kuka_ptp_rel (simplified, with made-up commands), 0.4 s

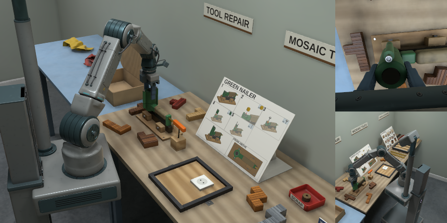R joints -42 39 11 87 -9 54 42, 431 435 138, 1 0 -100, 24 -97 0, 52. Torso joints 560. Base. Camera -5 -1241 980, 26 84 -48, 95 -30 0

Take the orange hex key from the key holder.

PTP_REL {A1 0.12, A2 0.03, A3 0.12, A4 -0.24, A5 0.14, A6 0.43, A7 -0.25}
GRIP(74.7)
